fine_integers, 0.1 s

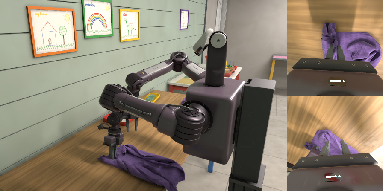R 505 -90 910, -1 0 -100, -70 -71 0, 36. L 529 54 805, 0 15 -99, 0 -99 -15, 12. Base. Camera -161 885 1486, 49 -81 -31, -86 -52 0
50455,-9041,90956,-29043,11923,119,3566,52854,5398,80485,-29944,-76,18,1156,0,0,0

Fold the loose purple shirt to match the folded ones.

50462,-9055,90952,-29052,11926,113,3566,52784,4751,80633,-30444,-72,71,1248,-18,-1,-1
